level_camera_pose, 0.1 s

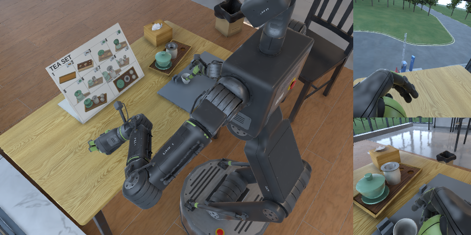R 77 1080 1141, -63 77 15, 24 1 97, 41, tips 15 9 124, 15 85 125, 6 43 74, -10 40 66, -21 39 60. L -296 1003 682, -53 70 48, 67 0 74, 31, tips 15 -24 124, 24 -70 125, 6 -70 125, -10 -40 66, -21 -39 60. Base. Camera 1158, 1 78 62, 100 -1 0
R519770535437577515524501597041t500500500i500500500m500500500r500500500l500500500 L426751420447570548567500574031t500500500i500500500m500500500r500500500l500500500 B500500500

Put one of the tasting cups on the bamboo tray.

R518774535437577515524501597041l500500501 Lm501500500
